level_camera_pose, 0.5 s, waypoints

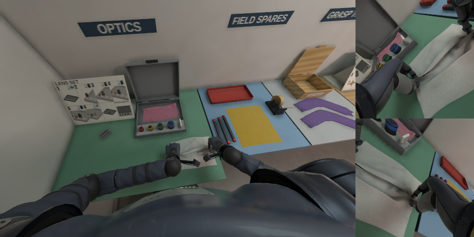R 193 692 236, 0 100 -1, -18 1 98, 0, tips 16 35 124, 17 51 125, 6 44 64, -10 41 57, -22 41 52. L -7 692 204, 0 100 1, 1 1 -100, 0, tips 15 -37 123, 17 -53 124, 7 -45 63, -10 -42 57, -21 -41 51. Base. Head -9 57. Camera 1508, 0 84 55, 100 0 0
R548673309500600499482501598000t500500500i500500500m500500500r500500500l500500500 L498673301500600501501501400000t500500500i500500500m500500500r500500500l500500500 B500500500 E500500

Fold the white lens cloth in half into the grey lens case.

R548662312500600500482500598000t500511497i502489497m500501499r500502498l500500499 L498662304500600501501501400000t501491497i502508497r499500500
